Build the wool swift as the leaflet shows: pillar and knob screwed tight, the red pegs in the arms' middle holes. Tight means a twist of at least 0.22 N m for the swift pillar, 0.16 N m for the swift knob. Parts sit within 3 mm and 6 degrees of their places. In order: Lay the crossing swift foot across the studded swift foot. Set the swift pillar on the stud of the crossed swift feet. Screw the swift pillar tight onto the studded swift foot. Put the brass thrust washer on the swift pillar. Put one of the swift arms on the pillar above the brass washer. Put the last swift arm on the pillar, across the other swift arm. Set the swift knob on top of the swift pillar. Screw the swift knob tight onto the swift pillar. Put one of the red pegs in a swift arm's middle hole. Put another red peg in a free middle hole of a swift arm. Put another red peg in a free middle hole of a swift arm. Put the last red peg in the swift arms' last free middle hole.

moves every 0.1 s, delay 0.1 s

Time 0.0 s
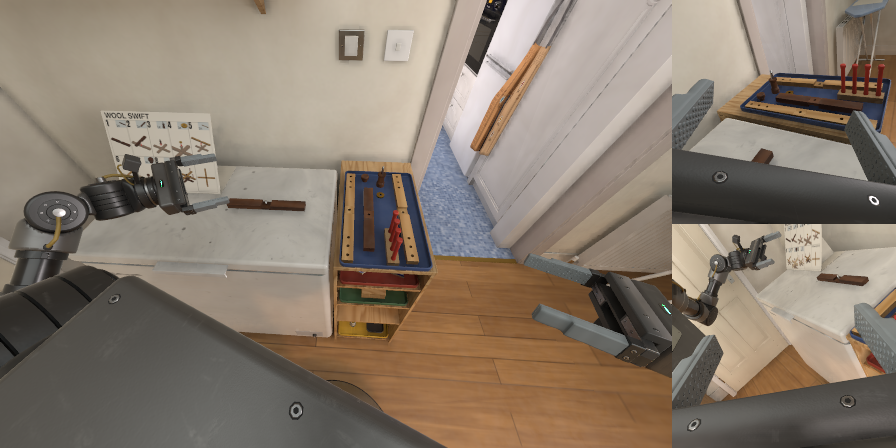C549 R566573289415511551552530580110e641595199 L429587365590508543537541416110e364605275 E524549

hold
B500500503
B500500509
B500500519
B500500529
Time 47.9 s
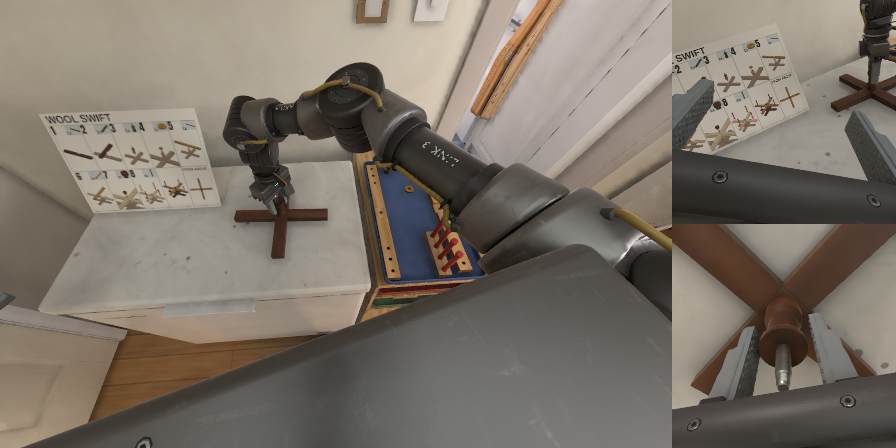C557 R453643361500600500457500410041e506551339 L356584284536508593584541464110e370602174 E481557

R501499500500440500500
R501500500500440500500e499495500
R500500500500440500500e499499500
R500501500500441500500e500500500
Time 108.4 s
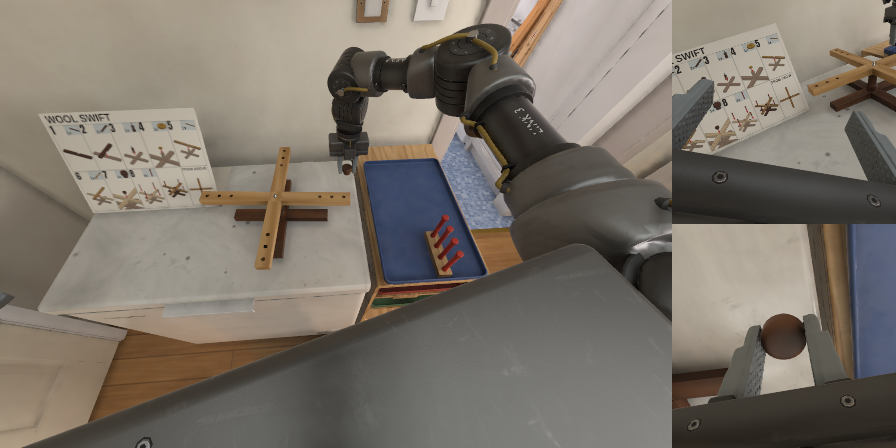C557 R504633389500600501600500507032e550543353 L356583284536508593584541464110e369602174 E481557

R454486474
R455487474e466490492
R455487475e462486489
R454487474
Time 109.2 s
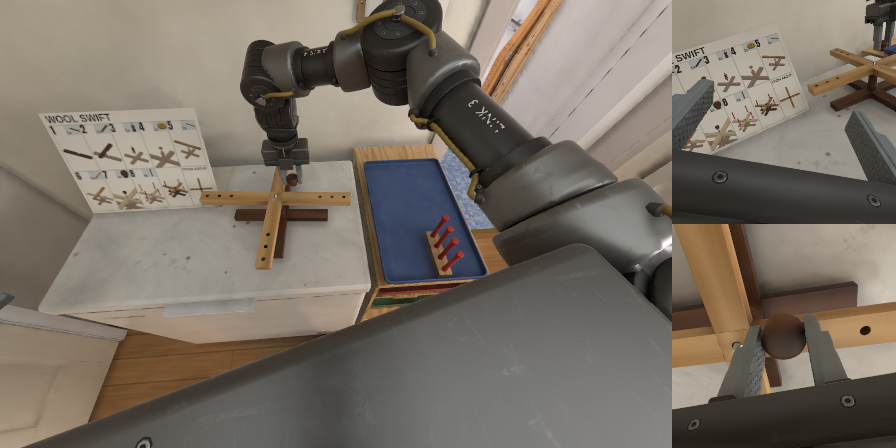C557 R464622367500600500600500507032e519534344 L356584284536508593584541464110e370602174 E481557

R478506487
R489507494
hold
hold
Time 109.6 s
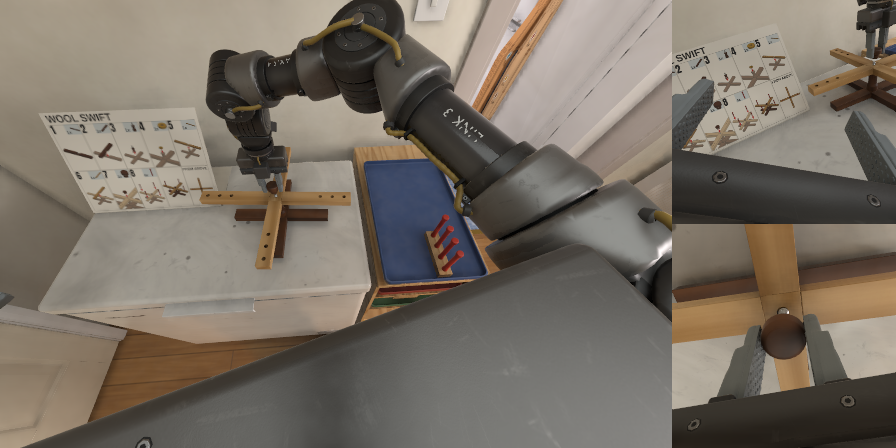C557 R454623361500600500600500507032e509534339 L356584284536508593584541464110e370602174 E481557

hold
hold
R500501500
R501503501
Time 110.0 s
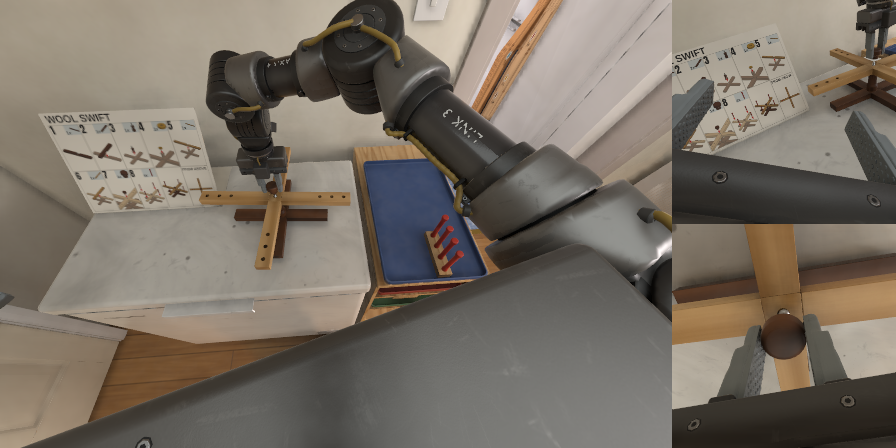C557 R453623361500600500600500507032e508534339 L356584284536508593584541464110e370602174 E481557

R501504501
R501504500
R500504500
R500504500
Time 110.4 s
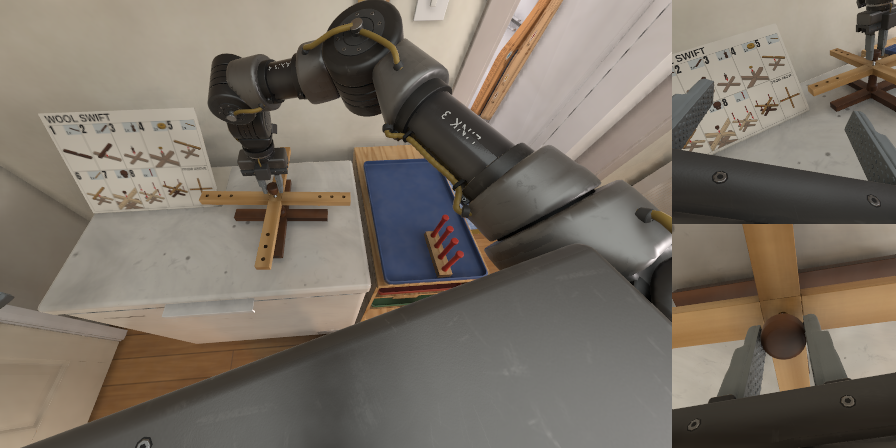C557 R454624361500600500600500507032e508535339 L356584284536508593584541464110e370602174 E481557

R501503500
R502503500
R501502500
R499501501
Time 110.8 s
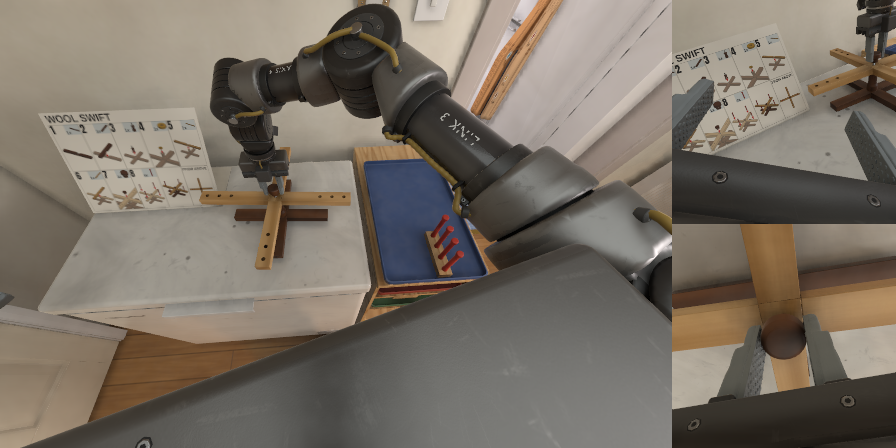C557 R454626361500600500600500507032e509536339 L356584284536508593584541464110e370602174 E481557

R499501500
R499501499
R500501499
R501501499
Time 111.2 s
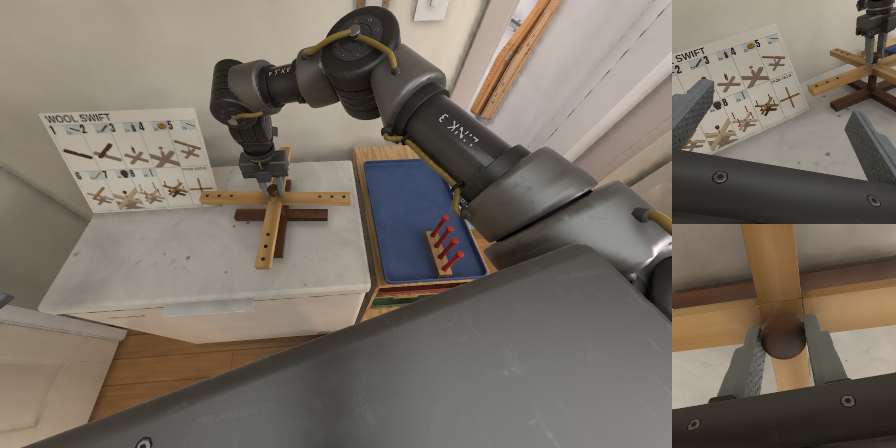C557 R454626361500600500600500507032e508536339 L356584284536508593584541464110e370602174 E481557

R501500500
hold
R501501501500500499500
hold
